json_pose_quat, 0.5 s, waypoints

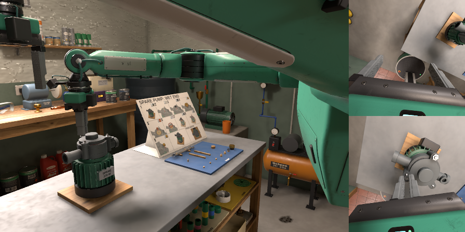R 746 -81 1061, 1 1 -100, 30 -95 -1, 12. L 657 194 1225, 0 0 -100, 0 -100 0, 110. Base. Camera 228 518 1265, 33 -92 -21, -94 -34 -1
{"right": {"position": [0.746, -0.081, 1.061], "rotation": [0.004, -0.988, -0.153, -0.004], "gripper": 0.012}, "left": {"position": [0.657, 0.194, 1.225], "rotation": [0.000, -1.000, 0.000, 0.001], "gripper": 0.110}, "base": [0.000, 0.000, 0.000]}

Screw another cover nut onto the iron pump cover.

{"right": {"position": [0.749, -0.078, 1.055], "rotation": [0.004, -0.984, -0.176, -0.003], "gripper": 0.000}, "left": {"rotation": [0.004, -1.000, 0.000, 0.000]}, "base": [0.000, 0.000, 0.001]}
